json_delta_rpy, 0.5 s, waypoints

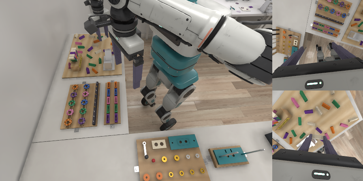R 333 -395 988, 0 -1 -100, -96 -29 0, 50. L 423 123 1168, 0 0 -100, 0 -100 0, 128. Base. Camera 569 419 1532, -30 -47 -83, -86 52 2

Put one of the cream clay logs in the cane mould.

{"right": {"position": {"x": 27.1, "y": 91.0, "z": -17.4}, "rotation": {"roll": 0.6, "pitch": 0.1, "yaw": -24.3}, "grip": 0.37}, "left": {"position": {"x": 0.1, "y": 0.1, "z": 0.0}}, "base": {"forward": -0.2, "left": 0.0, "turn_left": 0.0}}
